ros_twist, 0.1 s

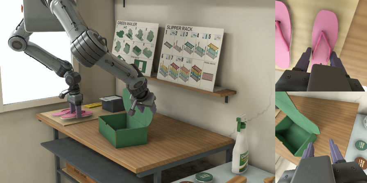R 413 -160 204, 39 62 -68, 82 -57 -4, 45. L 137 427 37, 4 7 -100, 42 -91 -4, 57. Base. Camera -10 -1869 695, 21 95 -23, 98 -22 0

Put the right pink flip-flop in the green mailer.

right_twist: {linear: {x: 0.000, y: 0.000, z: 0.000}, angular: {x: 0.00, y: 0.00, z: 0.00}}
right_gripper: {position: 0.045}
left_twist: {linear: {x: 0.008, y: -0.041, z: 0.147}, angular: {x: 0.41, y: 0.41, z: 0.39}}
left_gripper: {position: 0.051}
cmd_vel: {linear: {x: 0.000, y: 0.000}, angular: {z: 0.00}}
